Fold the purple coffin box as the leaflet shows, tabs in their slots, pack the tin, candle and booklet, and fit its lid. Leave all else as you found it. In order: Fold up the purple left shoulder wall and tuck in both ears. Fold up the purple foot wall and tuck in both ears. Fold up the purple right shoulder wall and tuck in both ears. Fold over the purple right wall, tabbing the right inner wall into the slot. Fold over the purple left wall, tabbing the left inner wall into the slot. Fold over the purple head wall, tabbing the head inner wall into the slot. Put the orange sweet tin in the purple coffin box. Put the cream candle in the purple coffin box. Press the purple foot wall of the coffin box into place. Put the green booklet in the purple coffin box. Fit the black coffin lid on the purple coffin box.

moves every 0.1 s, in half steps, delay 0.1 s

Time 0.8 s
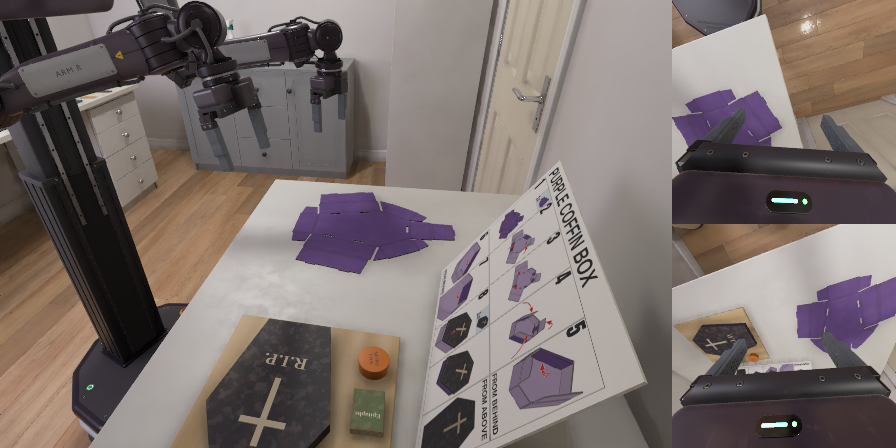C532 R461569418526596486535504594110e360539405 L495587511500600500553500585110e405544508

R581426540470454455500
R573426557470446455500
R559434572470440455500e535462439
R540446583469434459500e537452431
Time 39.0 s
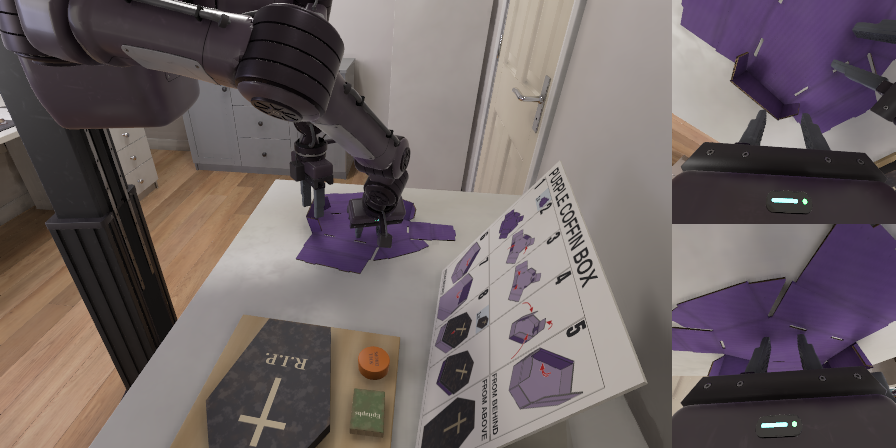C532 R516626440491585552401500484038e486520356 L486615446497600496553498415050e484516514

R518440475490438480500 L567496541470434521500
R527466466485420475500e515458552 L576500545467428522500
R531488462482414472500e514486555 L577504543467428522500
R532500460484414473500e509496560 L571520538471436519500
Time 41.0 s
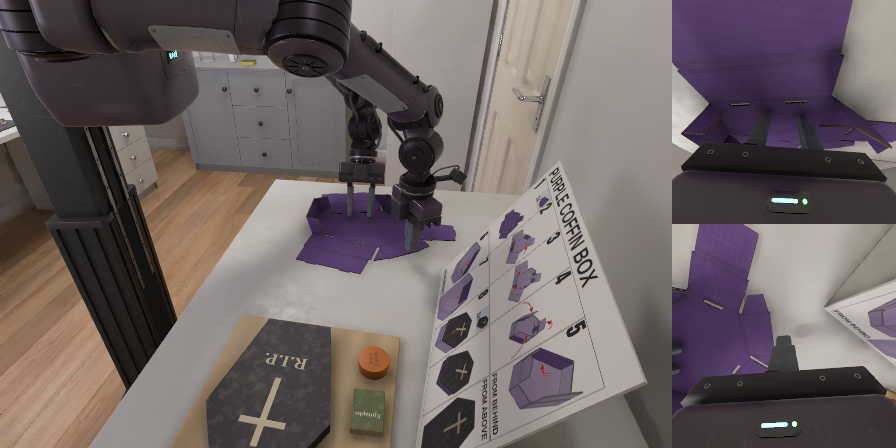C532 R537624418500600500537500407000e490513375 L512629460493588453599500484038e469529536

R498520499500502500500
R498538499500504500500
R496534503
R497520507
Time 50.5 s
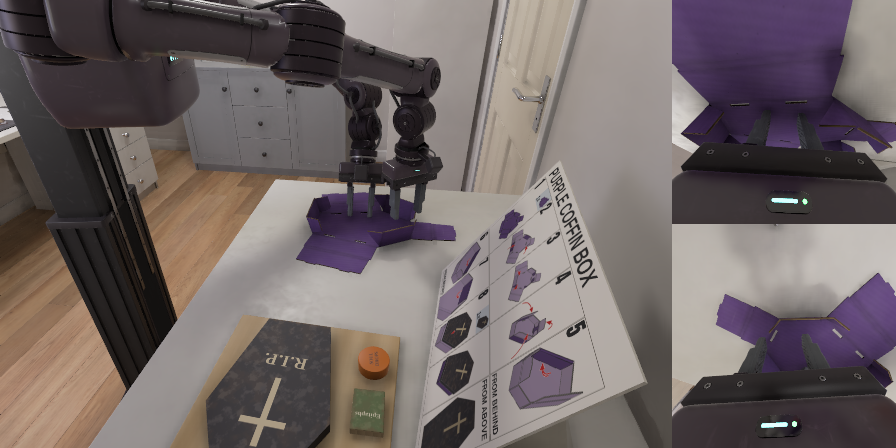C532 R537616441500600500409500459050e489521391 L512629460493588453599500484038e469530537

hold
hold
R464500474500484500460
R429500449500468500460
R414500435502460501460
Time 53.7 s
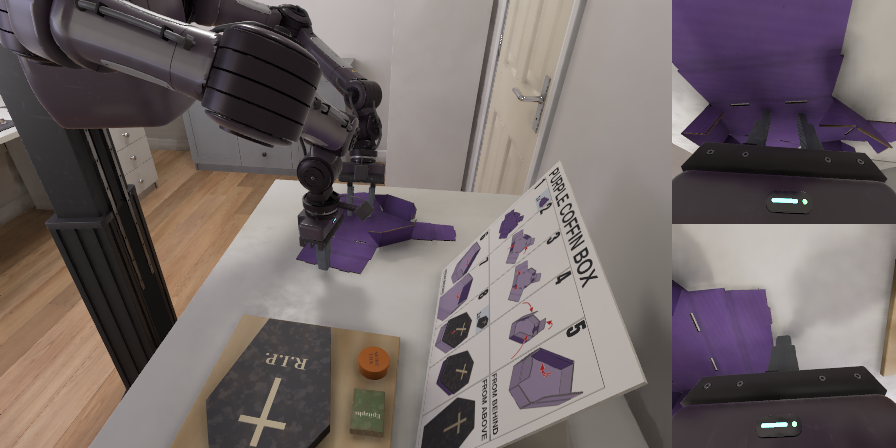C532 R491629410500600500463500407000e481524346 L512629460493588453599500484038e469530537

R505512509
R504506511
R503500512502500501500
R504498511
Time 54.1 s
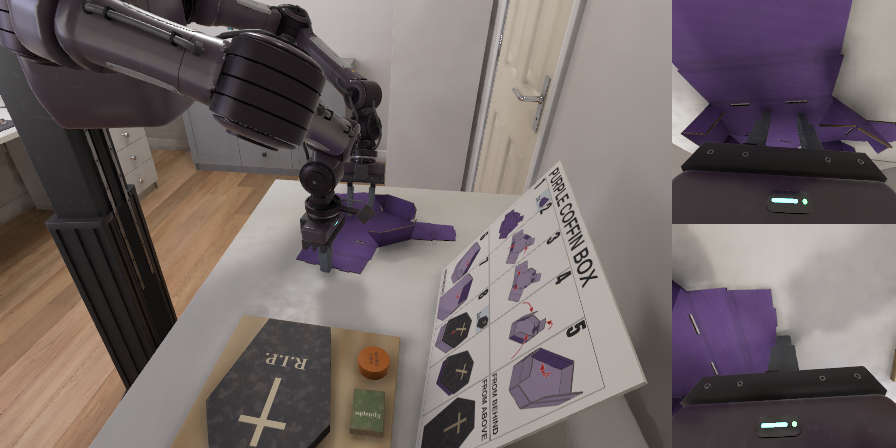C532 R492631411500600499464499407000e482525348 L512629460493588453599500484038e470530537

R504490511
R504478511
R505462513
R507452519
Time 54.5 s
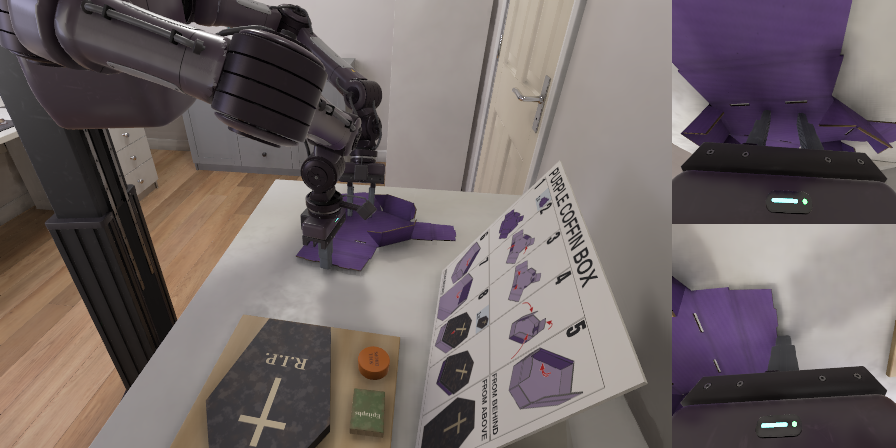C532 R492627412499600499464499407000e482523348 L512629460493588453599500484038e469530537

R510450527
R513450533
R514452540
R513462537
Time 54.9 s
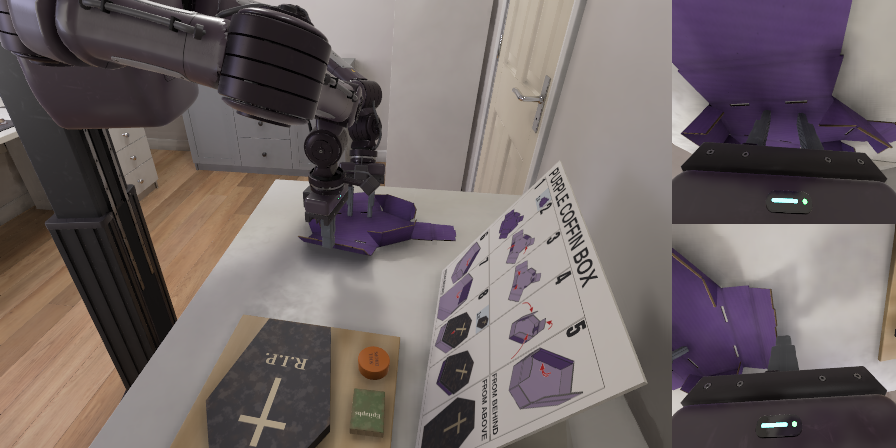C532 R494617416499600499464499407000e484520350 L512629460493588453599500484038e470530537

R502488510
R491512478e493496481
R485522462
R486524460
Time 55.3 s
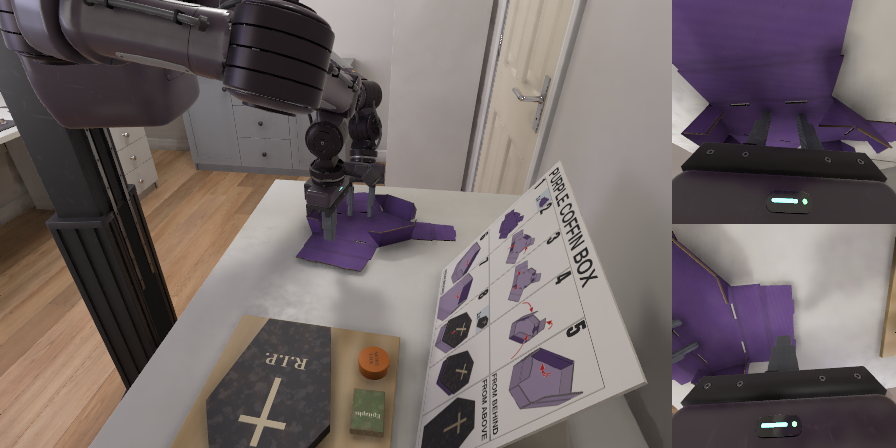C532 R494617415500600500463500407000e484518349 L513629460493588453599500484038e469530537

R489546468
R492564479
R498554490
R500534500
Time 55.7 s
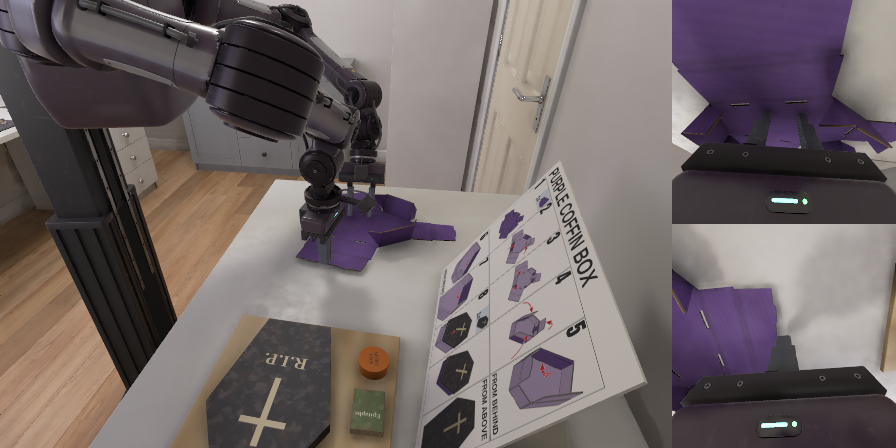C532 R492628411500600500464500407000e481524346 L513629460493588453599500484038e469530537

R503512508
R503492512
R507468519
R510452527
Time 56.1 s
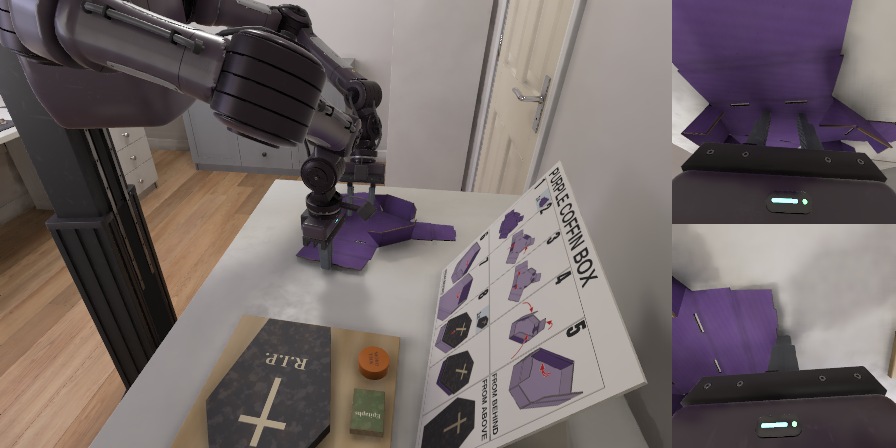C532 R493627412499600499463499407000e482524348 L513629460493588453599500484038e469530537

R511448534
R513452537503500499540 L495514497
R515458543503500499540
R516464545500500500540
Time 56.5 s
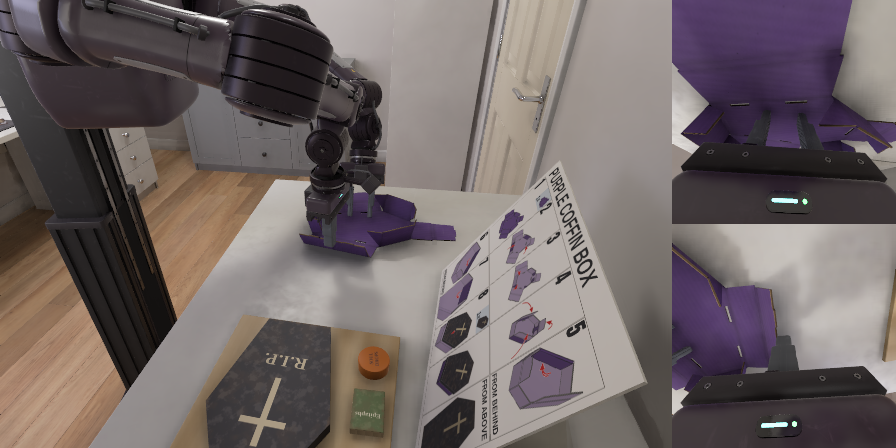C532 R495617419500600500463500407002e485519352 L513629460493588453599500484038e469530537

R516470545500500500540
R515474543501500498529e514482540
R513482537e512478535
R511490532503500499500e509486528
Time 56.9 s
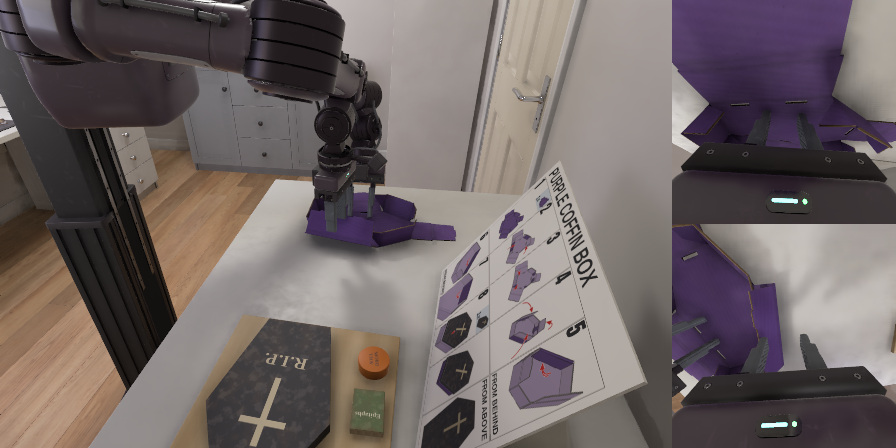C532 R499612428500600500463500407046e488516361 L513629460493588453599500484038e469530537

R512500530507500499500
R511508532511500496500
R510518529517500492500
R510528527521500492500
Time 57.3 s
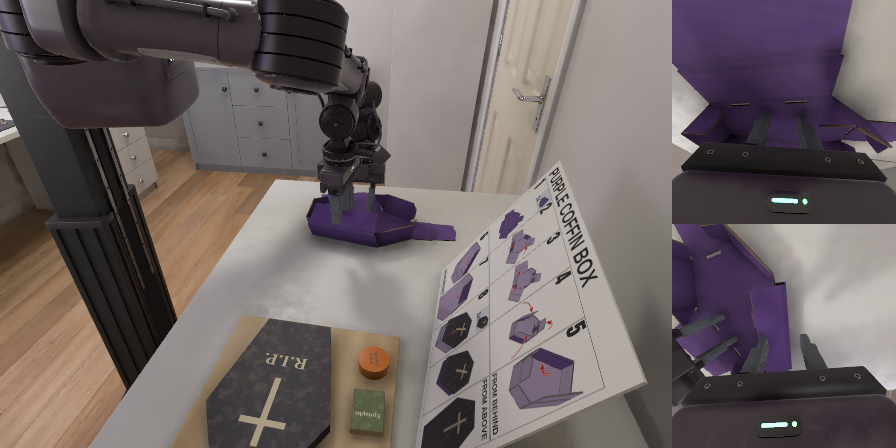C532 R501613434502600506463506407046e489516363 L513629460493588453599500484038e469530537

R507534519521500492500
R505536513517500492500
R502530505501500498500
R498528499483500508500
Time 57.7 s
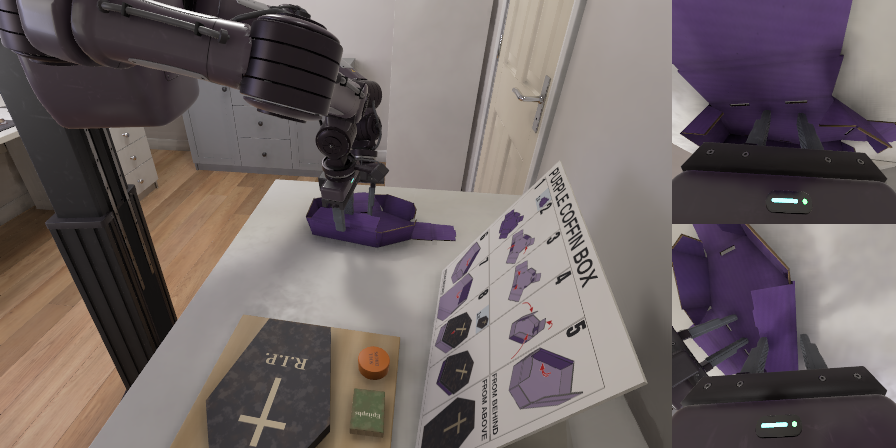C532 R503620439507598518464519409046e487522360 L513629460493588453599500484038e469530537

R496528494473500511500
R495526491473500511461
R496528494481500507500
R499532497492500503500
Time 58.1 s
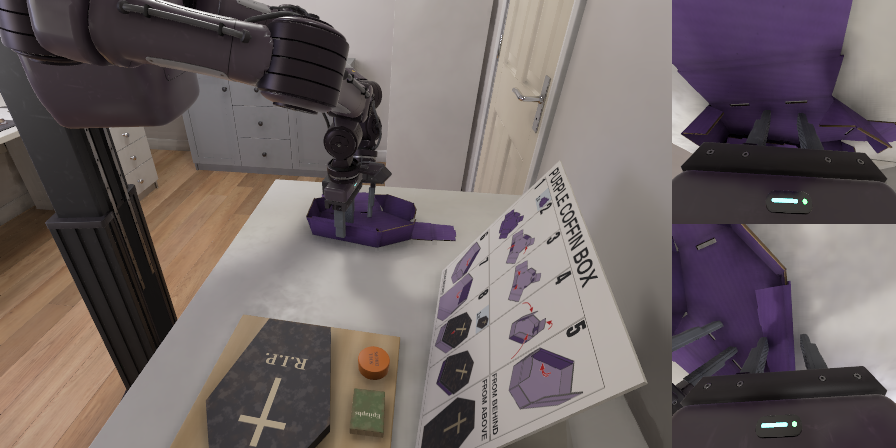C532 R503625438501600501463501407044e489524372 L513629460493588453599500484038e469530537

R499522497
hold
hold
R499504497497500501493
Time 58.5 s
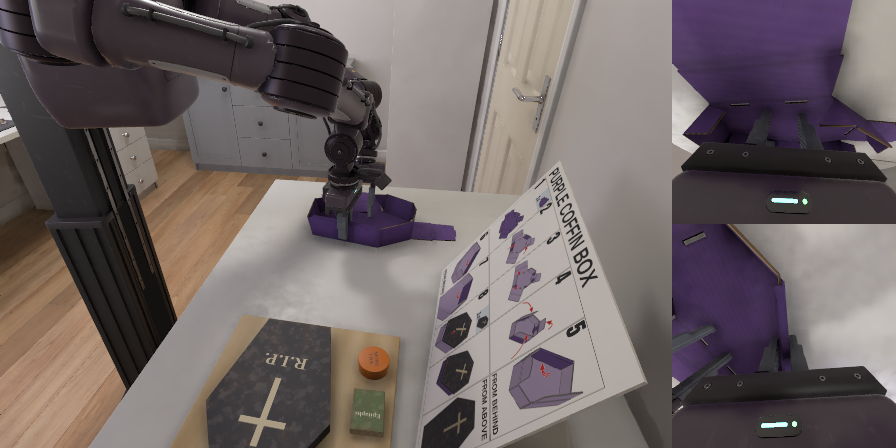C532 R502628437500600501463502407009e488525372 L513629460493588453599500484038e469530537

R501502503497500501495
R501502503497500501495
R501502503497500501495
hold
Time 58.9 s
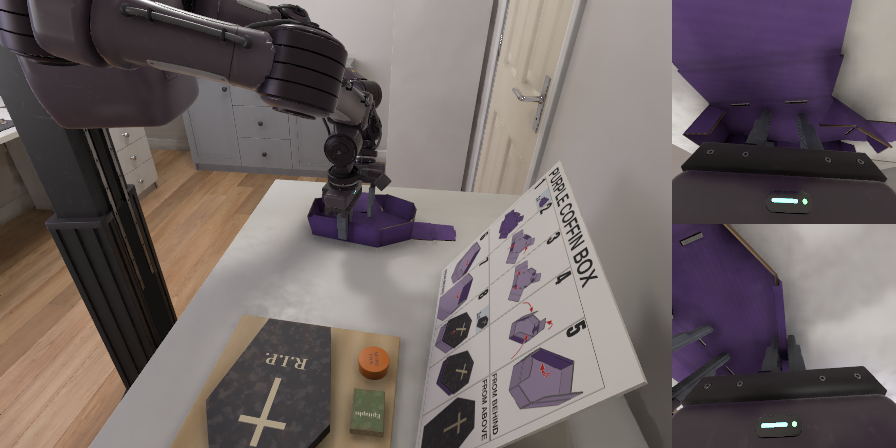C532 R502628437500600501464501407009e488525372 L513629460493588453599500484038e469530537

hold
hold
hold
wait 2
R501506503497500501505
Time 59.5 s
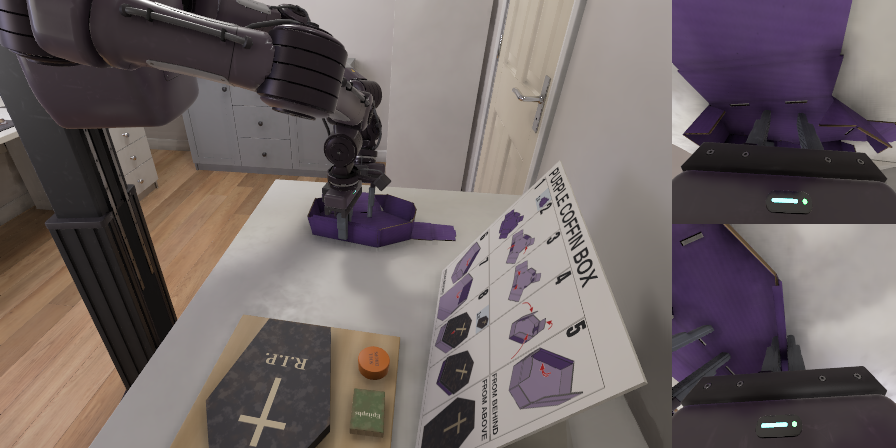C532 R502628437501600502464502407009e488525372 L513629460493588453599500484038e469530537

R501508503
R501512503
R501516503
R501518503
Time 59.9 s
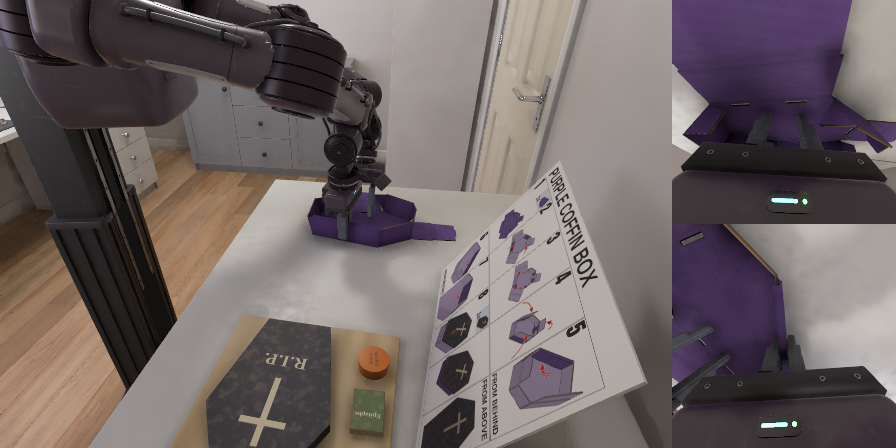C532 R502628437501600501464501407010e488526373 L513629460493588453599499484038e470530536

R501520503
R501520503
R501520503
R501520503
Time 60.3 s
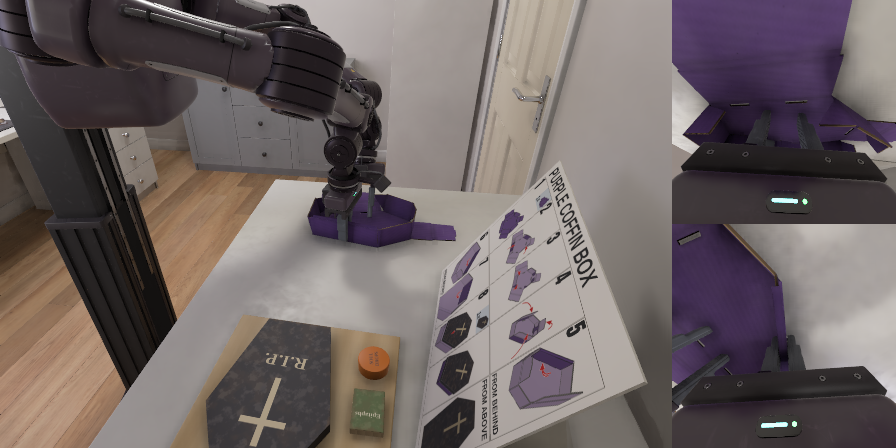C532 R502629437501600502463502407010e488526373 L513629460493588453599500484038e470530536

R501516503496500503510
R501510503496500503507
R501506503497500501512
hold
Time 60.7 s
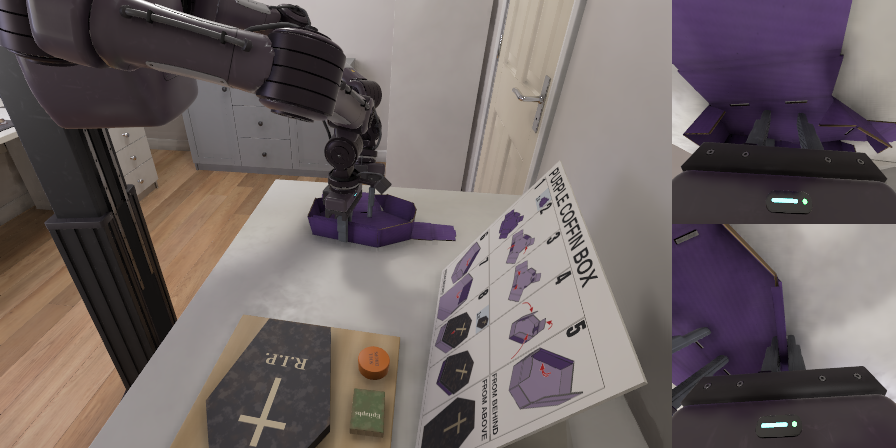C532 R503630438500600501463502407019e488527373 L513629460493588453599500484038e470530536

hold
R498500499
R496496498
R496476498
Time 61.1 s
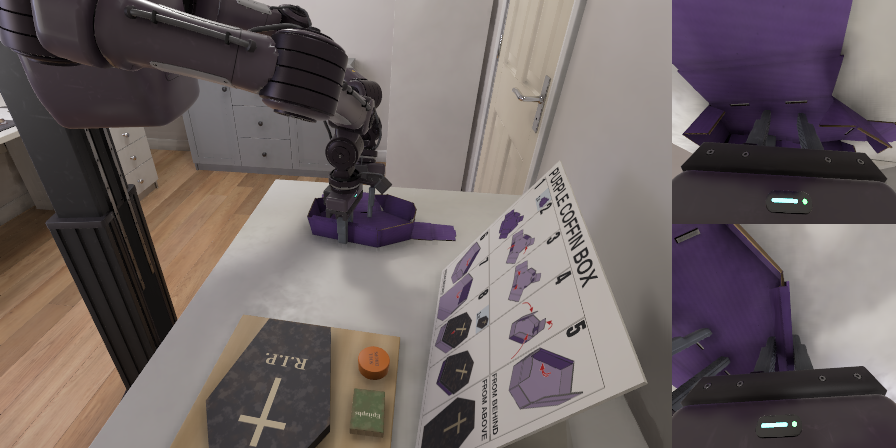C532 R503630438500600501463500407022e488527374 L513629460493588453599500484038e469530537

R499452497
R500440496e508460493
R499438497e507460494
R500452500e504478497
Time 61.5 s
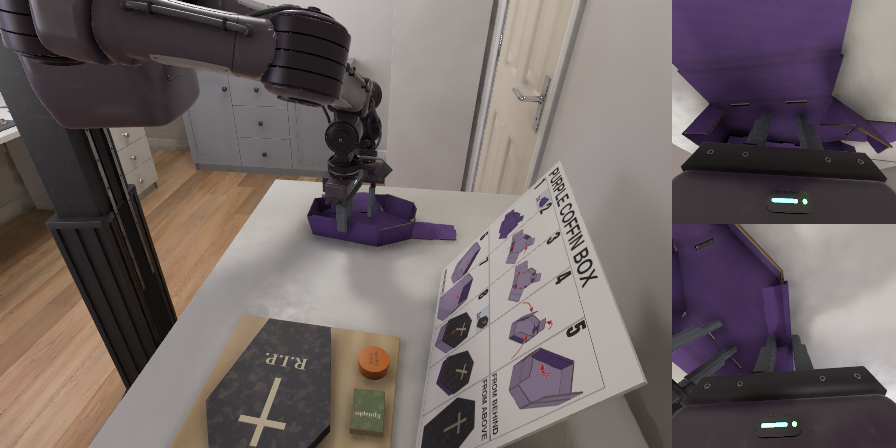C532 R503620438500600500464500407022e489522372 L513629460493588453599499485038e469530537

R500468500
R499486497
hold
hold
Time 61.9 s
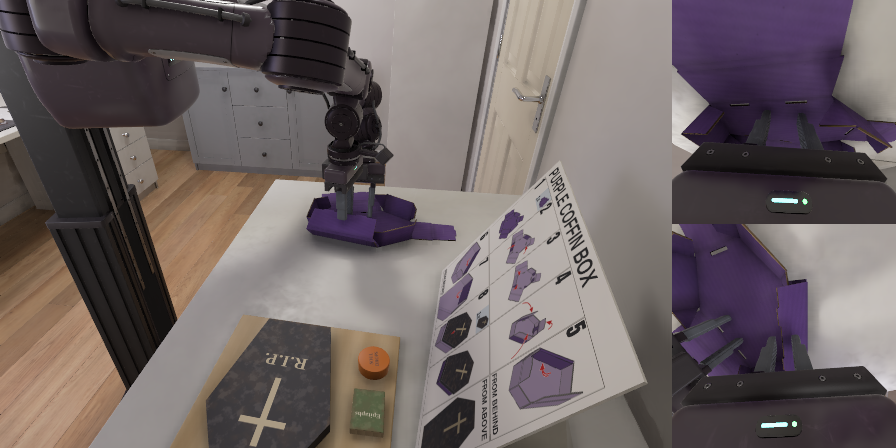C532 R503615438500600500463500407022e490518371 L513629461493588453599500485038e469530537

hold
hold
R494498484500500500518
R488498470503500499500
R485502457513500495500
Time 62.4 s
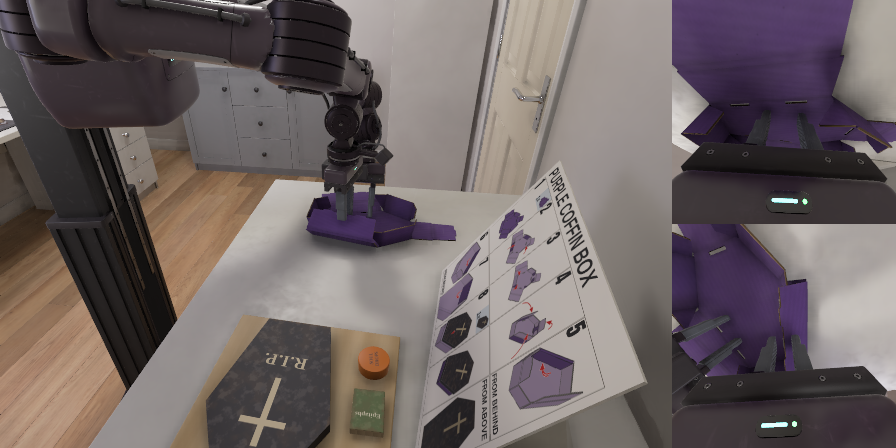C532 R502614436500600500463500407022e489518367 L513629461493588453599500485038e469530537

R483508452527500490500
R487516467543500485500
R493522488556500480500
R498524499559500477500
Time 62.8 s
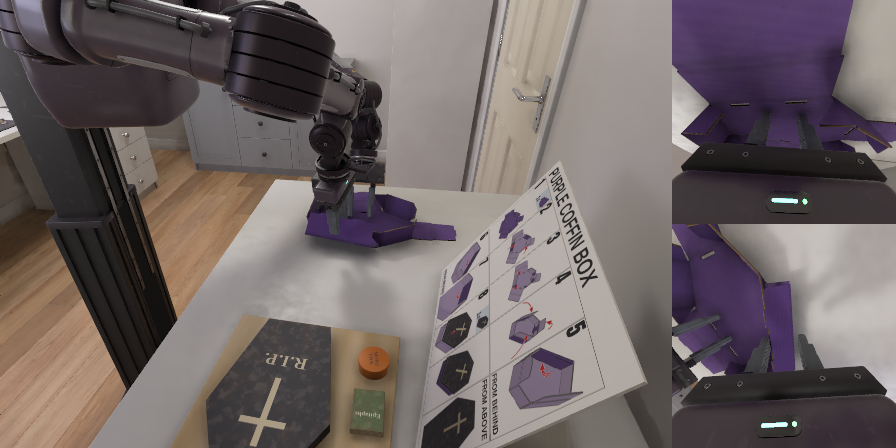C532 R499617429509596525465527410040e478523340 L513629461493588453599500485038e469530537

R504522506554500479500e425534416
R508514519533500487500
R514506531512500494500
R516498541
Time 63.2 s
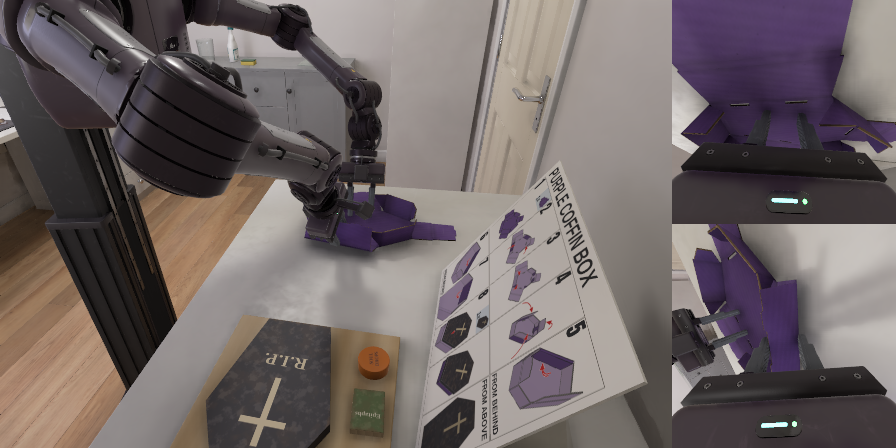C532 R499621430520583552470556423040e468527329 L513629461493588454599500485038e469530537

R519494549
R519496549
R518502546500500500500
R514516540475500510500
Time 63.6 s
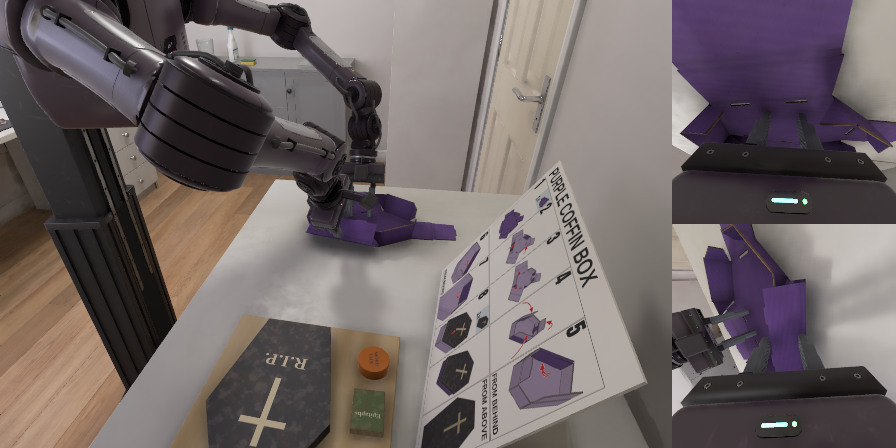C532 R502618435520584551469555422041e473527335 L513629461494589454599499485038e470530536

R511530532449500520500
R510538529435498525500e575488673
R509540524436498523500e550502685
R506540520461500512500e517518623
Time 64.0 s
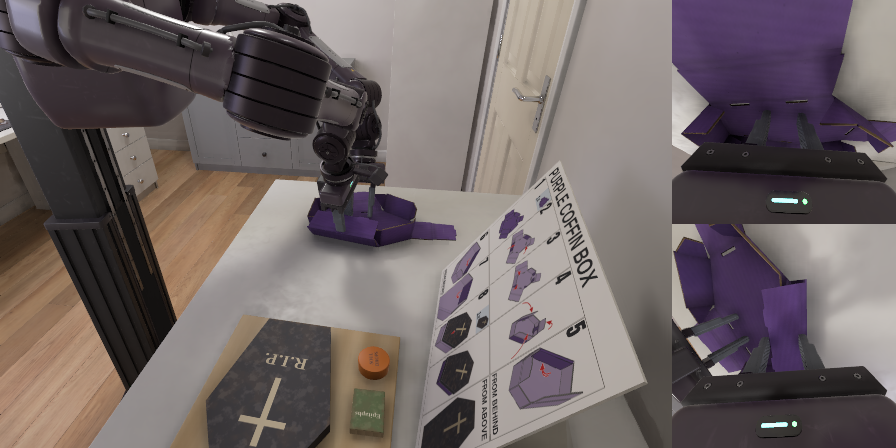C532 R503619438503599511464511408042e488523369 L513629461493588454599499485038e470530536

R504544515490500502500
R501542507505498498507
R503500499500500500510 L501502498500500500500
R505496504503500499500
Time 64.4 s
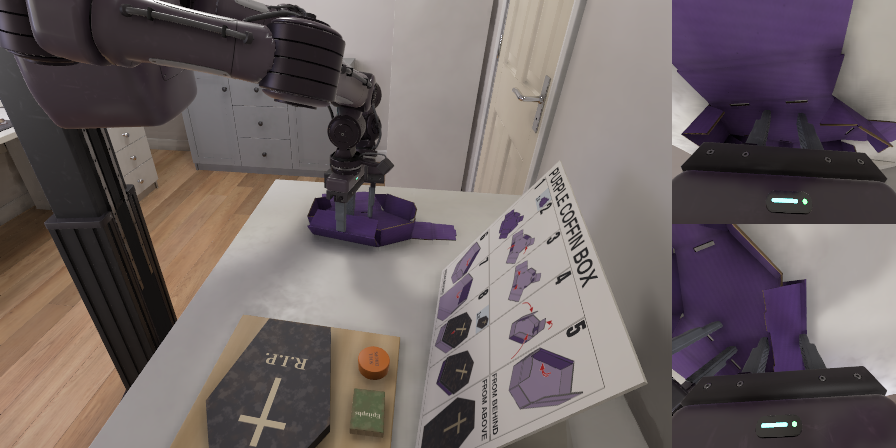C532 R503621438497600494463494407041e489524378 L513629461493588454599499485038e470530536

R503502508506500496504
R498506504506500496500
hold
L496502498
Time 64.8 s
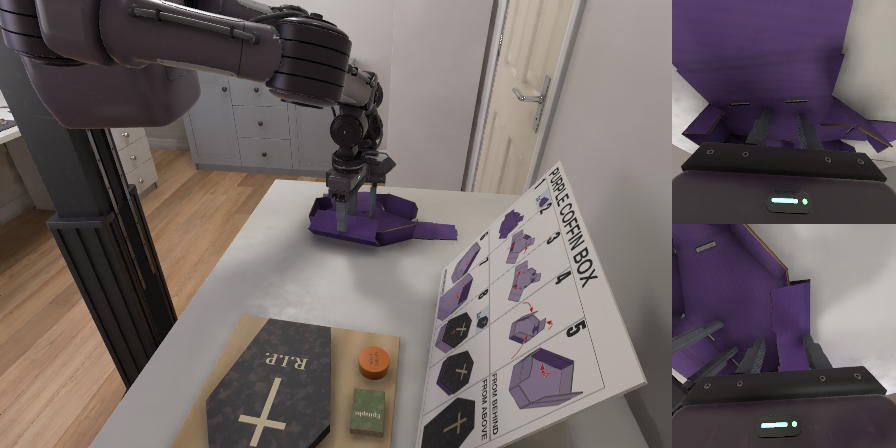C532 R504620439498600495463494407054e489524376 L513629461493588453599499485038e469530537

hold
L496502498
R498504504503500499511
R498494504e503488504 L496508498
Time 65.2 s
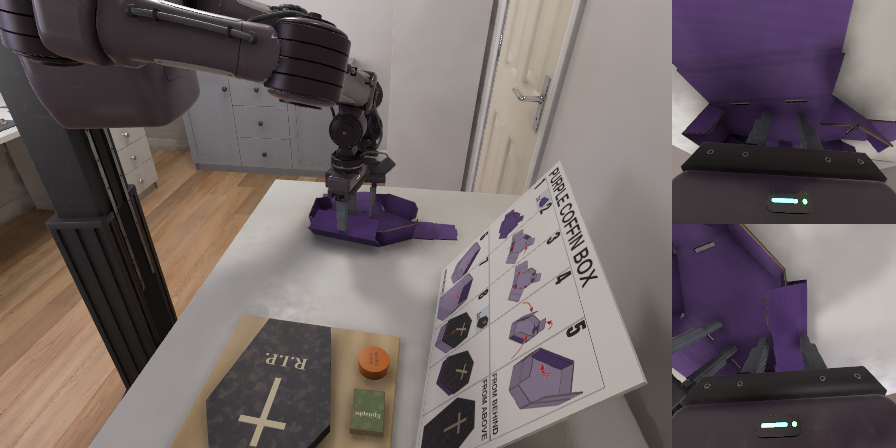C532 R504620438498600495463495407045e489523376 L513629461493588453599499485038e469530537

R498480504e505470503 L496514498
R498464504e507458508 L496516498
R498454499500500500496e505452503
R490458480505500498500e502462468
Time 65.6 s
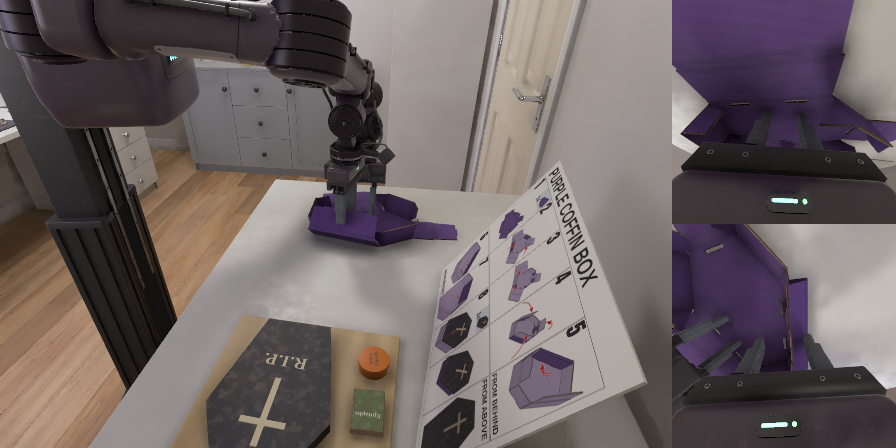C532 R503613439499600496463495407056e490515376 L513629461493588453599499485038e470530536

R480466457511500496500
R476480442508500497500
R476492438
R479502450
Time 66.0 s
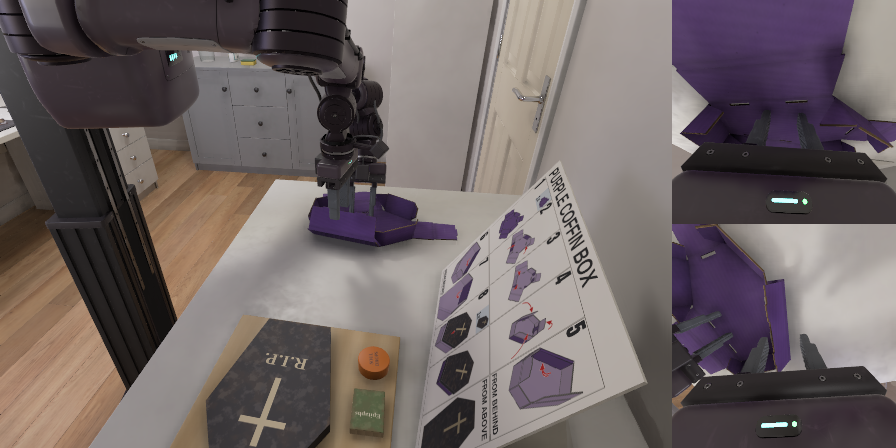C532 R498608428501600501463501407040e488511360 L513629461493588453599500485038e470530536

R487504467500500500500
R493504481
hold
hold
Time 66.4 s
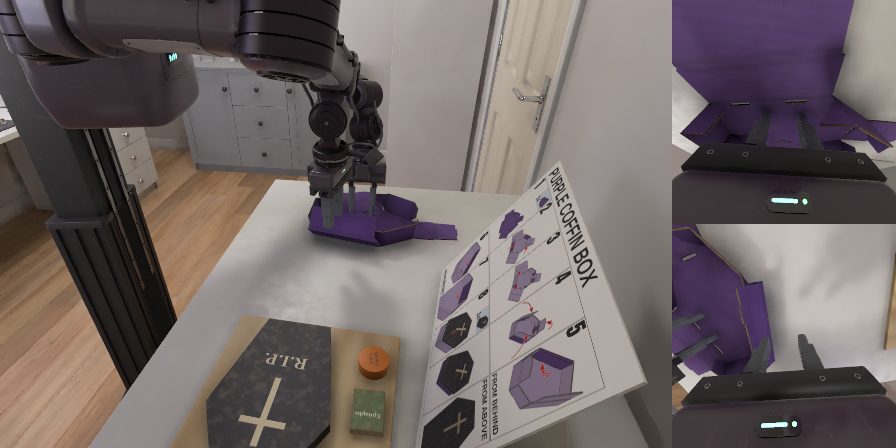C532 R496609423501600501463501407040e487511356 L513629461493588453599500485038e470530536

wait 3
R501500498
hold
R501500498
hold
hold
R505516504505500498500
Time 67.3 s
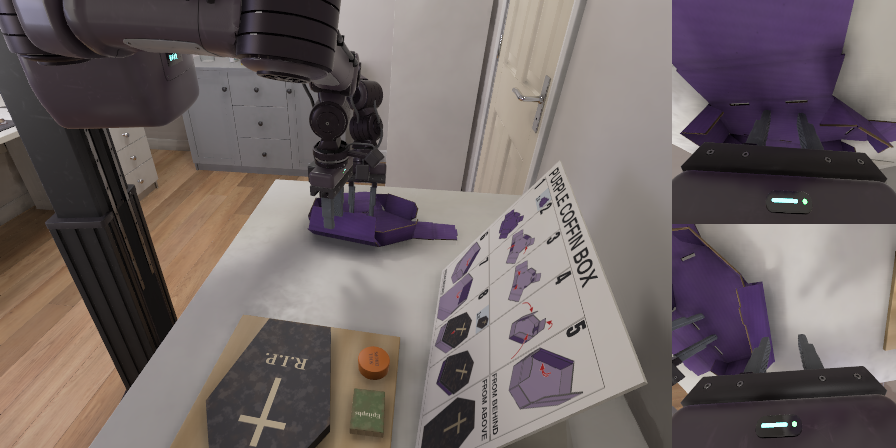C532 R497609423501600501463501407040e487511356 L513629461493588453599500485038e470530536

R510532511513498495500
R509534513527498490500
R508528515537500487500
R504524515545500484500
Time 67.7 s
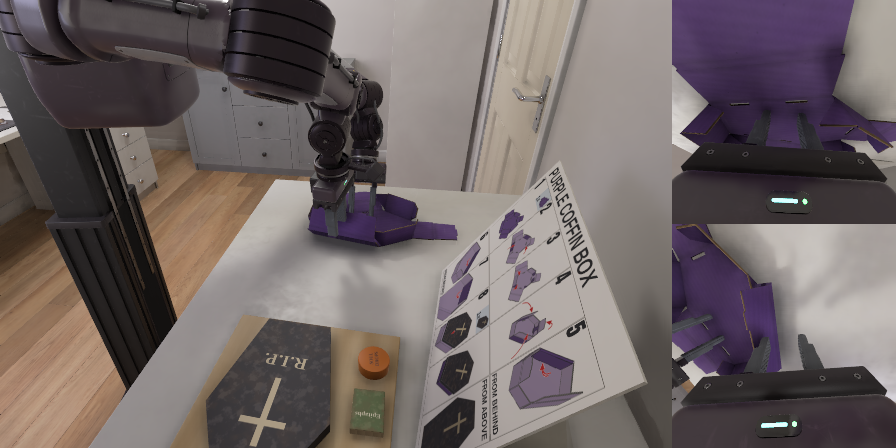C532 R499616427507598519465520409040e483517347 L513629461493588453599500485038e470530536

R504520515548500483500e444534416
R505520513548500483500e442532426
R506520516543500483500
R508512521527500489500
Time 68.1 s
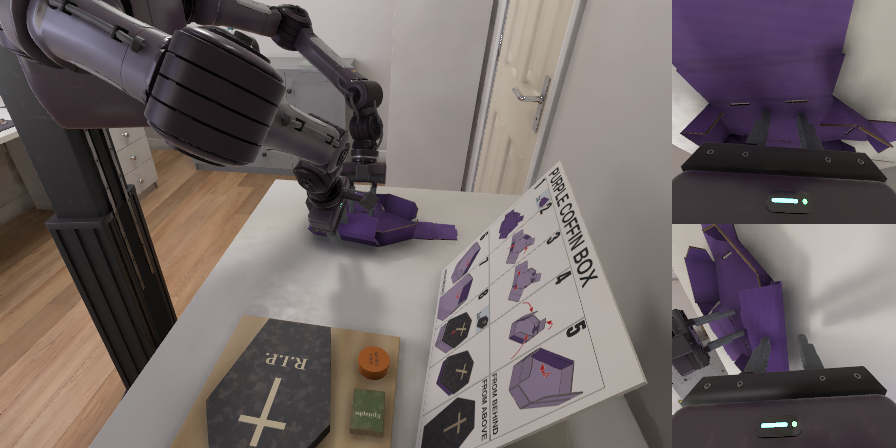C532 R500620430520584551470554422040e471524331 L513629461493588453599500485038e470530536

R511504527
R512498535503500499500
R512496535
R510494529497500501500
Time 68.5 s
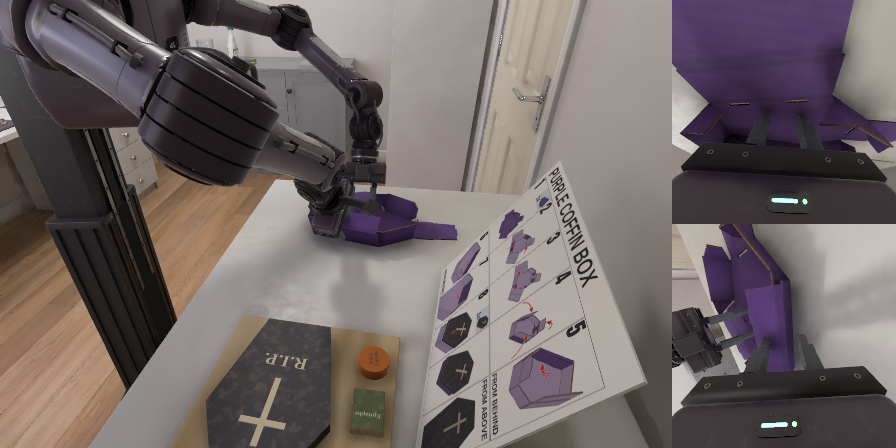C532 R503620437521581555471559424040e473527334 L513629461493588453599500485038e470530536

R508496521489500504500
R504502515467500513500
R501510507446500521500
R502516501439500522500e564474641
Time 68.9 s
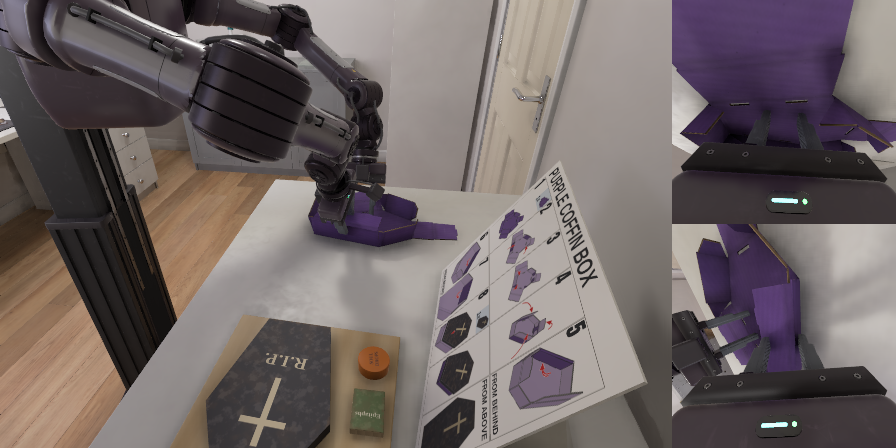C532 R504621440513593535467537413040e483524350 L513629461493588453599500485038e470530536

R498520495441500521500e546480646
R494524488455500516500
R494530484473500511466
R492536483486500507500
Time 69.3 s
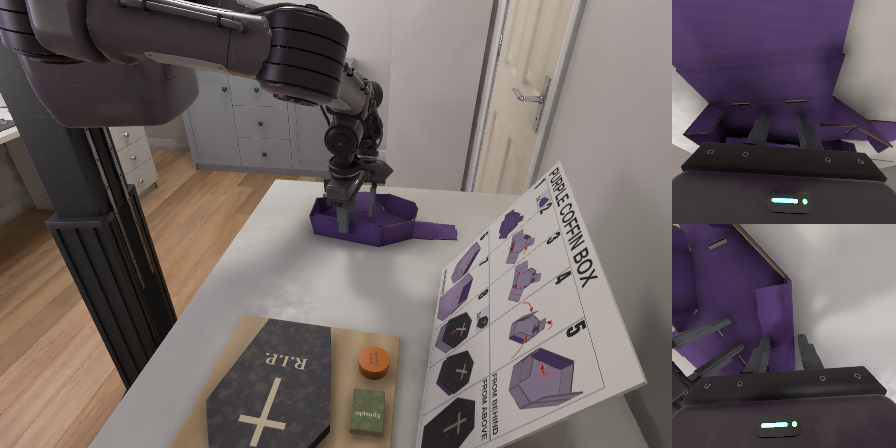C532 R504624440502600505464505407040e489521370 L513629461493588452599500485038e470530536

R496526489495500502460
R498516495498500499500
hold
hold
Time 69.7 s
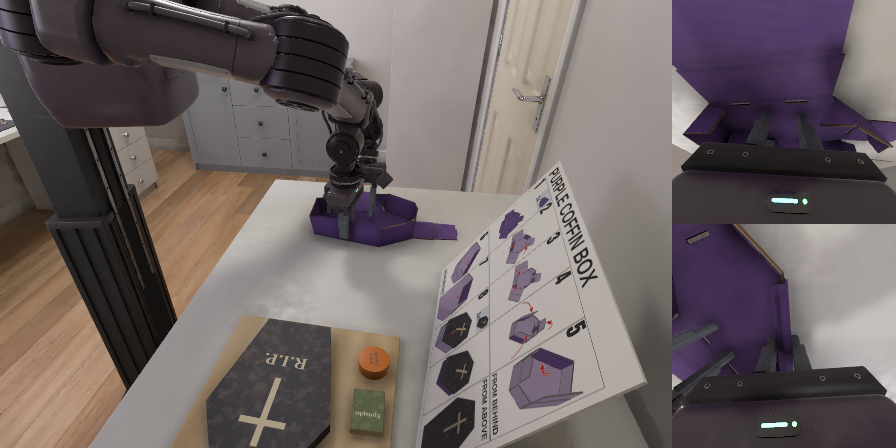C532 R504628439501600502464503407018e489524374 L513629461493588453599500485038e470530536

hold
hold
hold
hold
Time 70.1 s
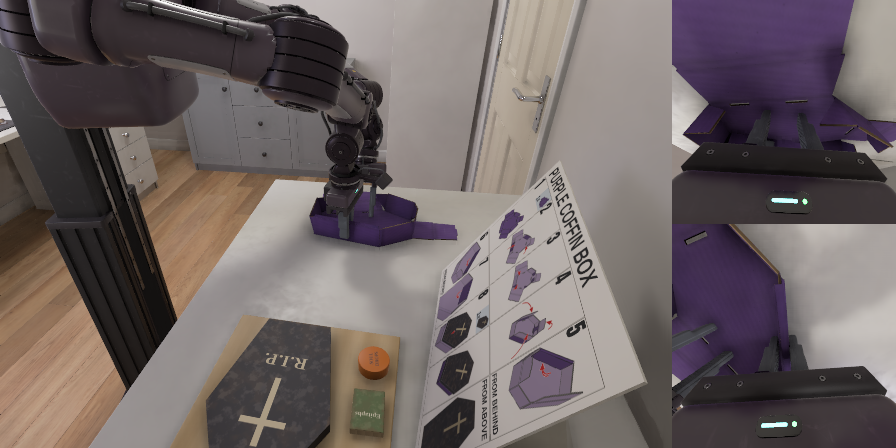C532 R503628439501600503464503407013e489524373 L513629461493588453599500485038e470530536

hold
R500510500497500501497
R500512500
R500516500
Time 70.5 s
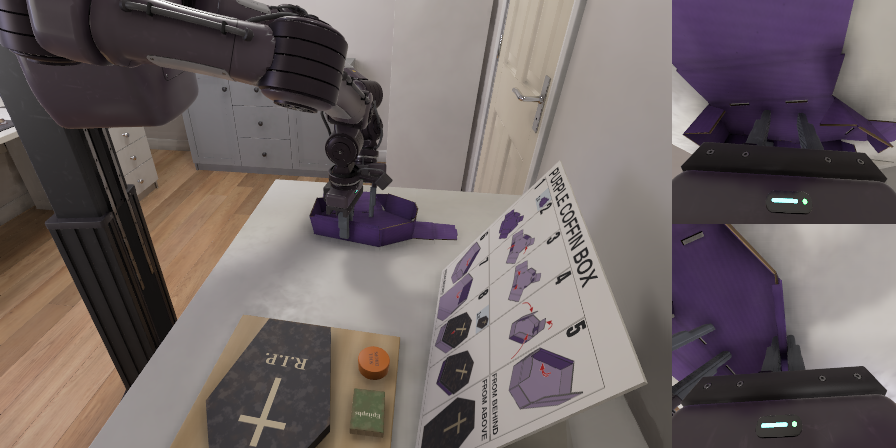C532 R503628438501600502464502407009e489524373 L513629461493588453599499485038e470530536

R500520500
R500522500497500501505
R500522500
R500522500
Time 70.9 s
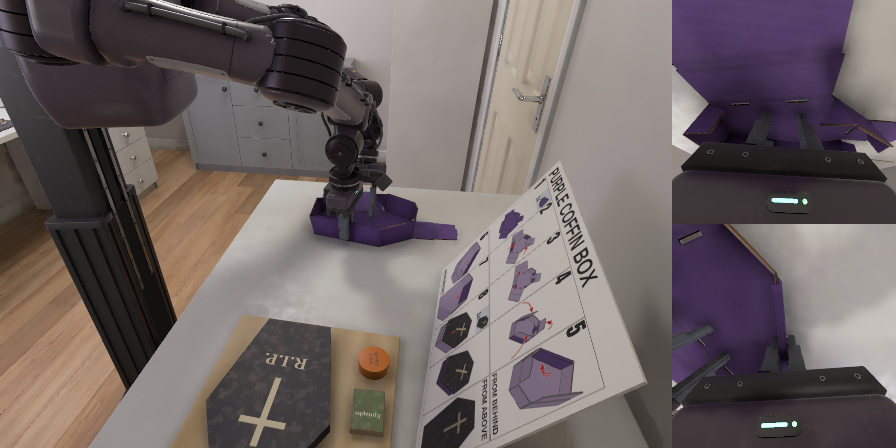C532 R503629438501600501464501407010e489524374 L513629461493588453599499485038e470530536

R500520500500500500500
R500518500
R500518500
hold
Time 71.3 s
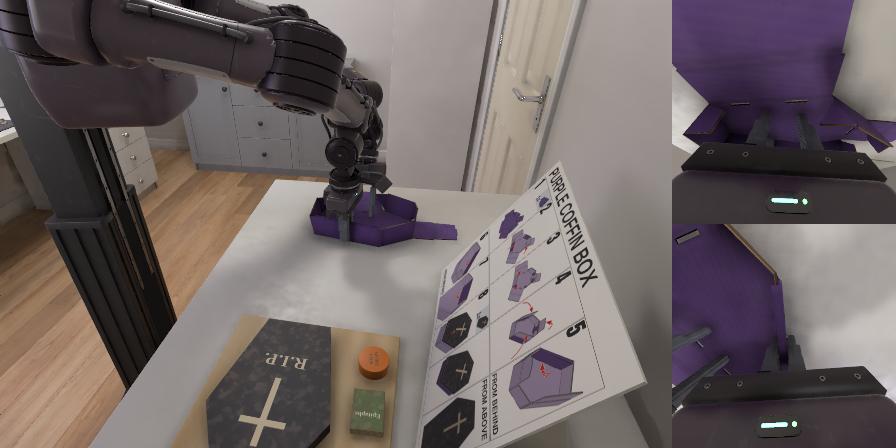C532 R503630438501600501464502407010e489525374 L513629461493588453599499485038e470530536

hold
hold
R500510500499500502510
R500506500499500502513
R500504500
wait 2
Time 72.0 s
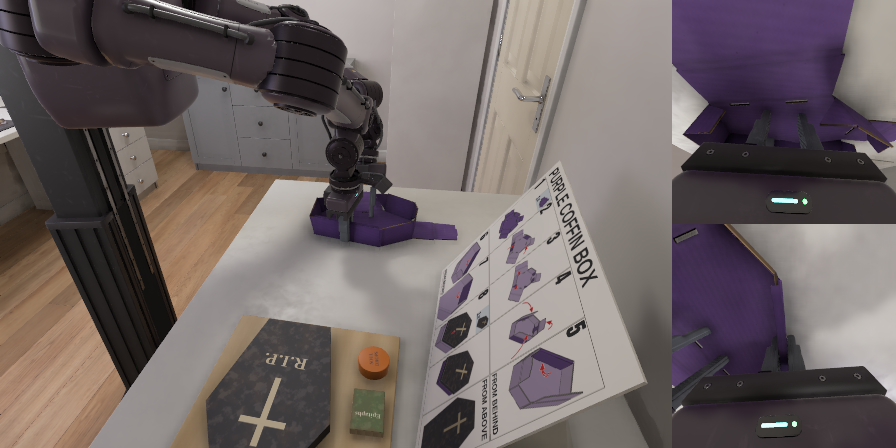C532 R503630438501600502464502407015e489525374 L513629461493588453599500485038e470530536

R499502502
hold
hold
hold
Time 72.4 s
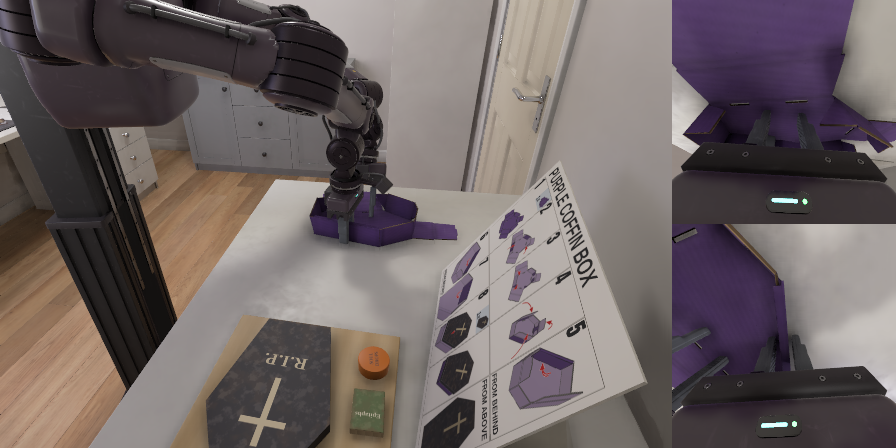C532 R503630438500600501464501407022e489525374 L513629461493588453599500485038e470530536

R498478499
R498454499
R500442500
R499444497 L496510498
